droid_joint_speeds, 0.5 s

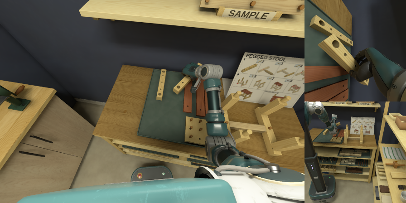R joints 20 18 4 92 30 -67 -58, 627 -274 1006, 36 -31 -88, 71 71 4, 32, tips 16 27 124, 20 73 125, 4 73 125, -13 69 122, -27 71 109. Torso joints 879. Base. Head -4 59. Camera 122 -9 1584, 51 -3 -86, -7 -100 0

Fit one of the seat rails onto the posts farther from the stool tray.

[-0.13, -0.09, 0.23, 0.30, -0.55, 0.01, 0.46, 0.82, 0.000, 0.000, 0.000, 0.000, 0.000, 0.000, 0.000, 0.000, 0.000, 0.000, 0.000, 0.000, 0.000, 0.000, 0.000, -0.001, 0.000, 0.000, 0.000, 0.00, 0.00]
